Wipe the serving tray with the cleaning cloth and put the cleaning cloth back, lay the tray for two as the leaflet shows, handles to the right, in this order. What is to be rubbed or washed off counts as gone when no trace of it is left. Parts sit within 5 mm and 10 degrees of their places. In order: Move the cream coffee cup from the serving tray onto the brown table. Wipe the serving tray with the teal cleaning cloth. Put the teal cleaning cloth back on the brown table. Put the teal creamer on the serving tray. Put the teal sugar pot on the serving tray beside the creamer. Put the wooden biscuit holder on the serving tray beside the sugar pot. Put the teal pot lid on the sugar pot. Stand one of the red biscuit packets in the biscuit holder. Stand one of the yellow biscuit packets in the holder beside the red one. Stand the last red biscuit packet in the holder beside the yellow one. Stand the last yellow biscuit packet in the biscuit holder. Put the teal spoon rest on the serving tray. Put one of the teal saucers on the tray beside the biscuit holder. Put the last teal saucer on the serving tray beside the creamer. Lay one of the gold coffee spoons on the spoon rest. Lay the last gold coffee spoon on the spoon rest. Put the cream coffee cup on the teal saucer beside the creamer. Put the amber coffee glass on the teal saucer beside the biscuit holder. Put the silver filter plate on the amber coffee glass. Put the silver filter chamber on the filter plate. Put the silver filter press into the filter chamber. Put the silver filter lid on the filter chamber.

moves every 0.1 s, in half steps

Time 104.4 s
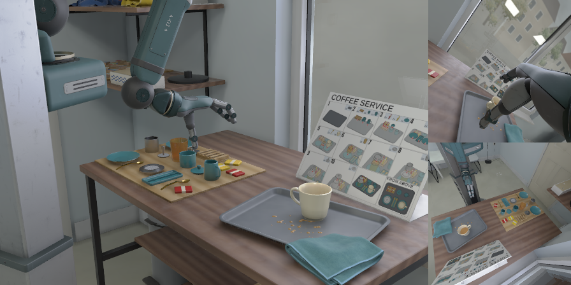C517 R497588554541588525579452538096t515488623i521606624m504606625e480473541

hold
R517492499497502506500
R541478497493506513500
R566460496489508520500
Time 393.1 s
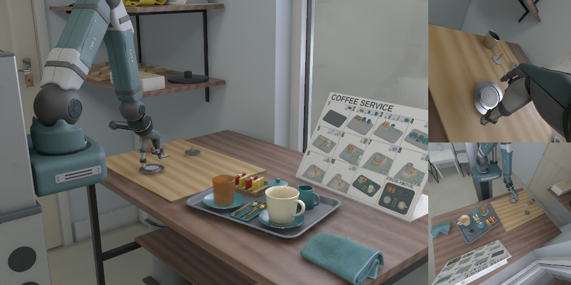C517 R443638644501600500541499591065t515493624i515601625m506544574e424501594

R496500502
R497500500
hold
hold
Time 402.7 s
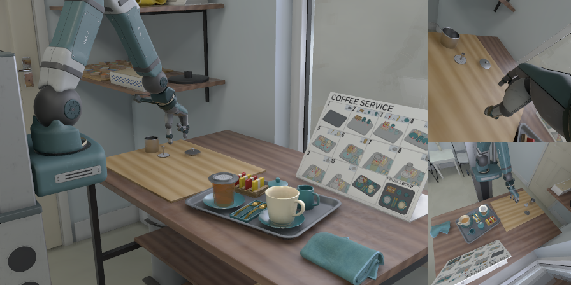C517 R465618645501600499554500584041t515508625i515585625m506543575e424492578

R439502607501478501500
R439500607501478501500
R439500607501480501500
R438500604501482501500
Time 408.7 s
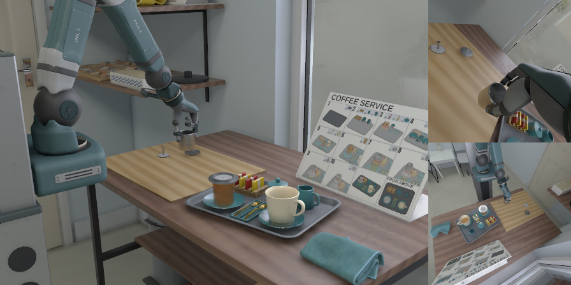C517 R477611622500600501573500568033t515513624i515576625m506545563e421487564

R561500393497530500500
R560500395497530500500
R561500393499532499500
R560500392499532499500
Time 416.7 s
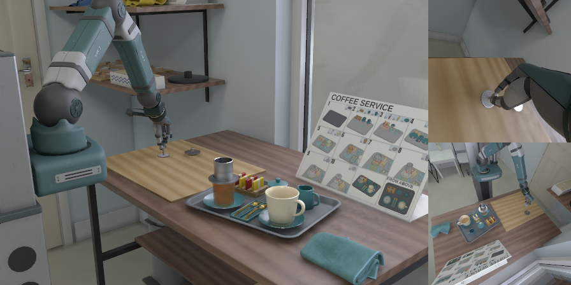C517 R448637684500600500535500594003t515534624i516559626m506543574e424513607

Rt500501500i500497499
Rt500505498i501493497m500500499
Rt501510497i502490496m500500497
Rt501512496i502489496
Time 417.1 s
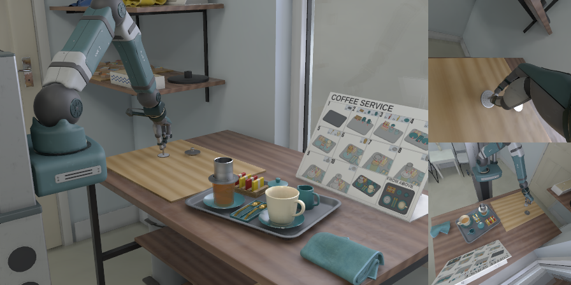C517 R448637684500600500535500594001t515534624i516556625m506543573e424513607

Rm500500497
Ri501489496m500500497
Rm500500497
Rm500500497
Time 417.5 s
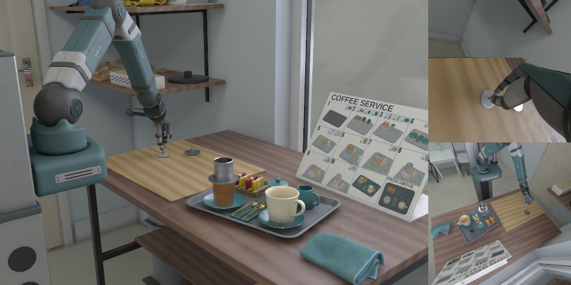C517 R448637684500600500535500594000t515535624i516556625m506544570e424513607

hold
R500482500m500500497
R500452500
R501420499
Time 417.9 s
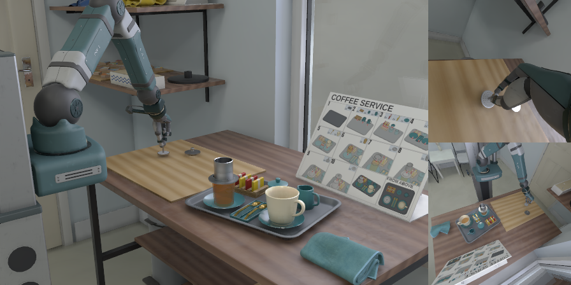C517 R448633684500600500535500594000t515535624i516556625m507544566e423510605

R501400496m500500497
R507390487500502500500
R513392471500504500500
R525408450500508500500m500501499
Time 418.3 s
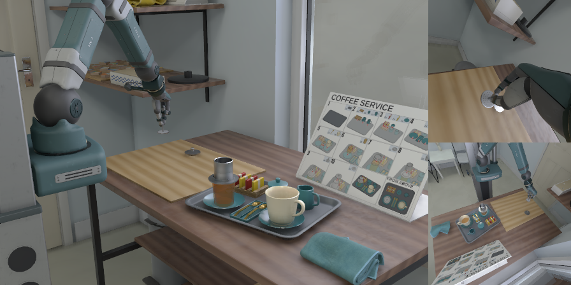C517 R450611681500600501536499593000t515535624i516556625m507544564e420499592

R539432427499512501500
R548456411499516501500
R553478402499518501500
R554492398499520501500
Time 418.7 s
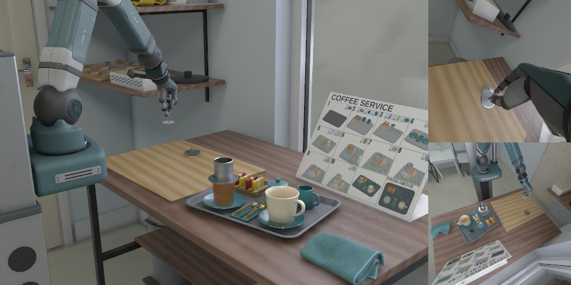C517 R458601664500600501546499589001t515535624i516556625m507545563e418490577

R556500396499522501500
R557502395500522500500
R559502393499524499500
R559502393497526500500
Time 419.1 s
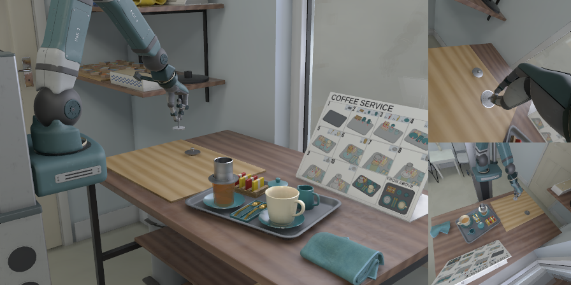C517 R468601643500600501560499580001t515535624i516556625m507545563e417487566

R559502393497526500500
R560500392499528499500
R558500390499530499500
R558500390499530499500
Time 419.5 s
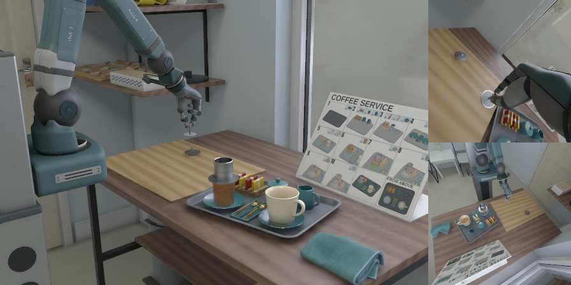C517 R479600622500600501574500567001t515535624i516556625m507545563e415485558

R558502390499530499500
R558502390499532499500
R560502389499532501500
R560500389497532500500
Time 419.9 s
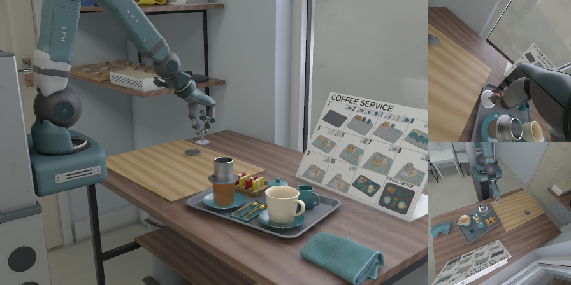C517 R488601603500600501586500551001t515535624i516556625m507545563e414484553

R558500388499532499500
R556500391499532499500
R552502401499528499500
R540502422499522499500t502511496
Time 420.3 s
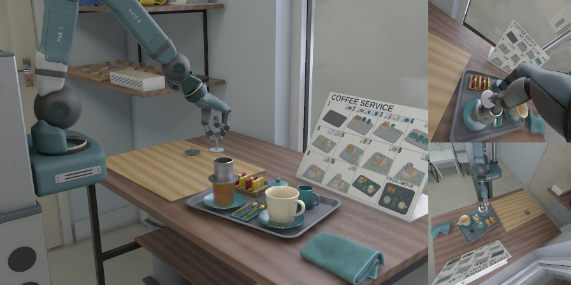C517 R500601581500600501596500529001t515535624i516556625m507545563e416484550

R524500454
R512500476497506500500
R507502487
R505502491
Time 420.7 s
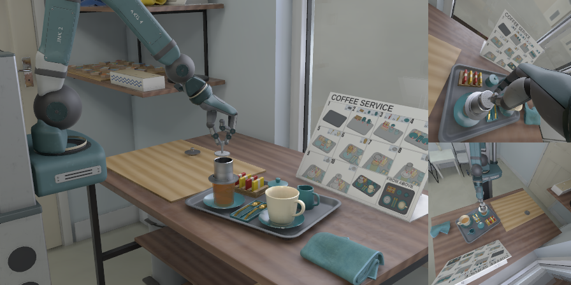C517 R503601575500600500597500524001t515535624i516556625m507545563e417484549

R503500494
hold
hold
hold
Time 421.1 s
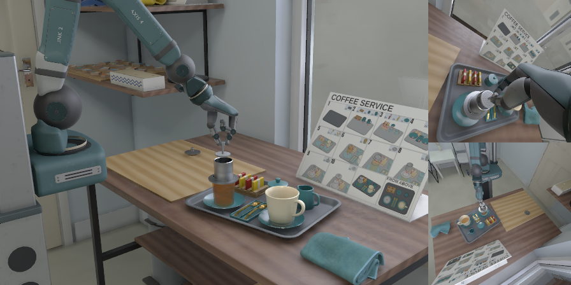C517 R503601574500600500597500523001t515535624i516556625m507545563e417484549

R501524499501502499500
R500546497
R500554497501502499500
R499546499501502499500
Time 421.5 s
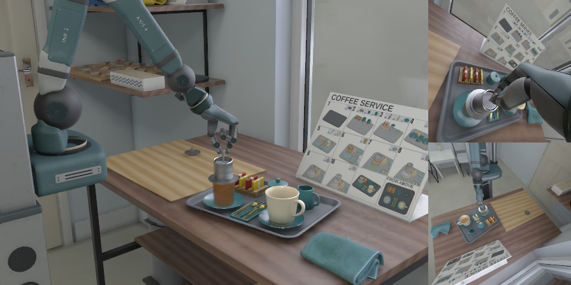C517 R504608573501600501597499522000t515535623i516557625m507545563e424486551

R499534499
R500524500
R500514500
hold
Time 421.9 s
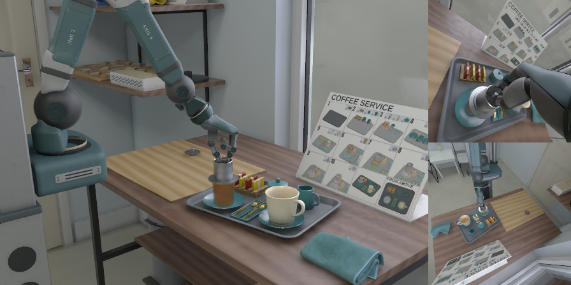C517 R504614573501600501598499522000t515535623i516556625m507545563e429488552

hold
hold
Rt501505499i501494499
Rt500501500i500499500
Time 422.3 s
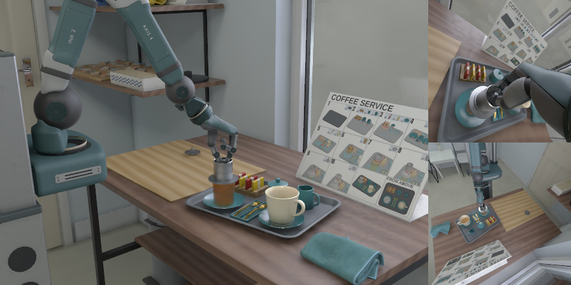C517 R504614573501600501598499522001t515535624i516557626m507545563e429488552

Rt500498500i500502500
Rt500498500i500502499
hold
Rt500499500
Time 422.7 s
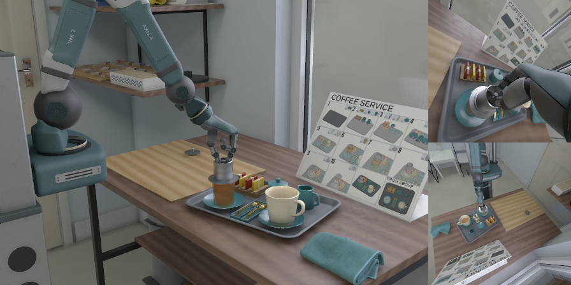C517 R503614573501600501598499522004t515533624i516559625m507545563e429488552

R500494500i499503500m500500502
R500484500m500500504
R500468500m500499504
R500452500m500497505
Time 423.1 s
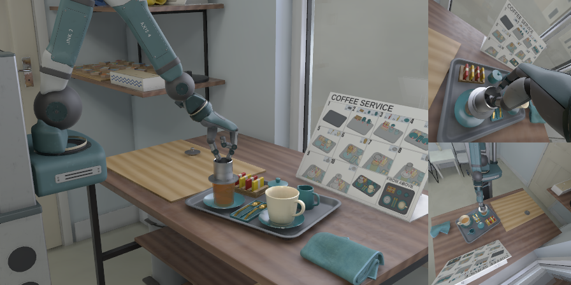C517 R504612573501600501598499522006t515532624i515561625m507545566e426486551

R495452520500494500500t500496500i500504500m500498505
R486464553500486500500m500500503
R482488581500478500500m500500502
R478512597499474501500m500500502
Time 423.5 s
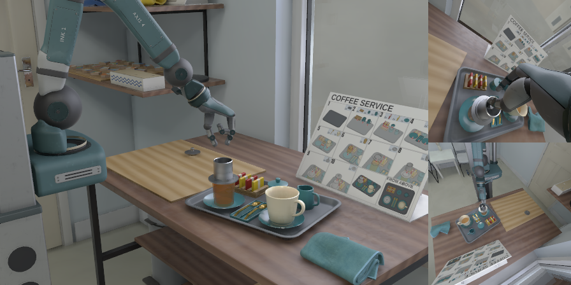C517 R502603580501600501596499528010t515529624i515565625m507543571e419485551

R474528604500472503500
R473532608501472501500m499500502
R470532609501472499500t500500501m499501502
R470532609500472500500
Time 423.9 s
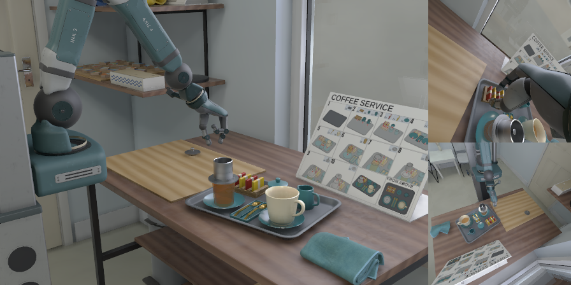C517 R497609603500600500587499549011t515528624i515566625m506542573e426487559

R470532609501474501500m500501501
R468532610501476501500
R468532610503476500500
R470532609501476499500
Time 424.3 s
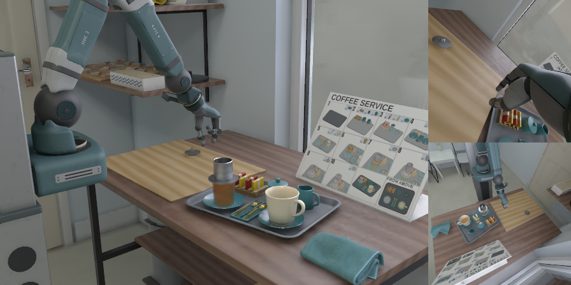C517 R492615622500600500579500562011t515529625i515566625m506543574e431492570

R470532609500478500500
R468532607501480501500
R468532607503480500500
R468530607501480499500
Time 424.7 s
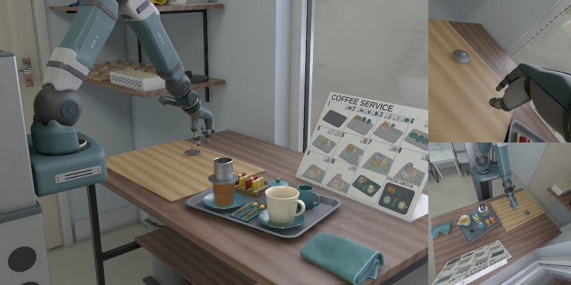C517 R486622646500600500567500575011t515529625i515566625m506543574e435498582

R470530606500482500500
R470532606500482500500
R470532606501484499500
R470532606503484500500
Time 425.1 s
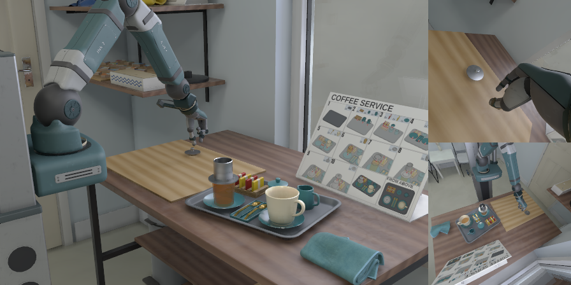C517 R480628667500600499556501583011t515529625i515566625m506543574e436507595

R472530600503486500500
R475528589500488500500
R481520567500492500500
R489512539501496499500
